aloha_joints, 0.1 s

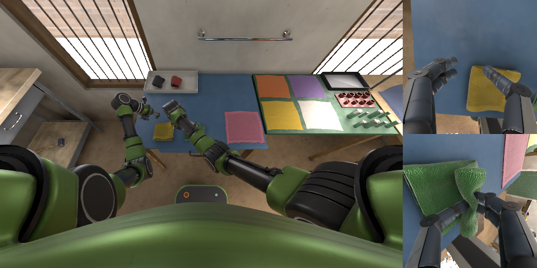R joints -40 33 60 -4 -96 137, 512 46 806, -9 -70 -71, -9 -70 71, 5, tips 0 -9 142, 12 13 146, -12 13 146. L joints 21 17 92 44 -105 79, 590 325 840, 24 1 -97, 3 -100 0, 42, tips 0 31 146, 12 -29 147, -12 -29 147. Torso joints 589. Base. Head 0 63. Camera 97 2 1575, 45 0 -89, 0 -100 0
[0.364, 0.298, 1.599, 0.767, -1.841, 1.386, 0.34, 0.000, 0.031, 0.146, 0.012, -0.029, 0.147, -0.012, -0.029, 0.147, -0.700, 0.574, 1.043, -0.062, -1.677, 2.393, 0.04, 0.000, -0.009, 0.142, 0.012, 0.013, 0.146, -0.012, 0.013, 0.146, 0.589, 0.000, 0.000, 0.000, 0.001, 1.101]

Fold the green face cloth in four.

[0.364, 0.298, 1.599, 0.767, -1.841, 1.386, 0.34, 0.000, 0.030, 0.146, 0.012, -0.029, 0.147, -0.012, -0.029, 0.147, -0.703, 0.586, 1.007, -0.062, -1.653, 2.397, 0.00, 0.000, -0.003, 0.140, 0.012, 0.005, 0.143, -0.012, 0.005, 0.143, 0.589, 0.000, 0.000, 0.000, 0.003, 1.100]
